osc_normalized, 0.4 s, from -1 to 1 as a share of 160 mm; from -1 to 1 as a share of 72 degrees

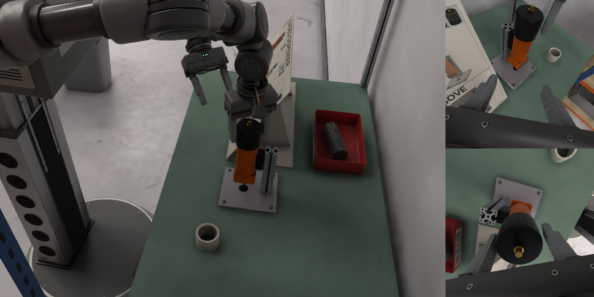R 545 -56 989, 1 0 -100, -86 -52 -1, 70. L 442 68 989, 48 -61 -62, -79 -62 0, 70. Base. Camera 622 -851 1704, -12 71 -70, 98 19 2

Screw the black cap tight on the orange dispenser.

[-0.002, -0.001, -0.001, 0.000, 0.000, 0.014, 0.46, 0.000, 0.000, 0.000, 0.000, 0.000, 0.000, -0.27, 0.000, 0.000, 0.000]
